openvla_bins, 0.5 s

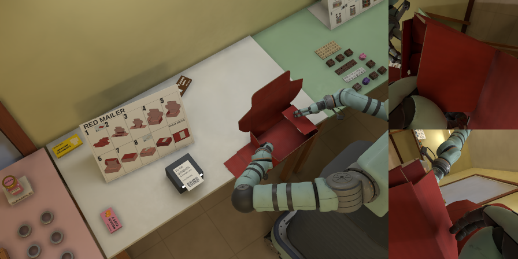R 465 -67 1792, -66 26 71, -70 13 -70, 56, tips 13 5 104, 18 74 105, 3 73 106. L 285 88 1775, -34 4 94, -77 56 -30, 0, tips 12 -33 104, 18 -41 105, 4 -44 104. Base. Camera 2404, -1 -49 -87

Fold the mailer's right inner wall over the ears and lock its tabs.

128 128 128 128 128 128 174 128 128 128 128 128 128 128 128 128 127 131 136 128 128 128 0 128 128 128 128 128 128 128 128 128 128 128 128
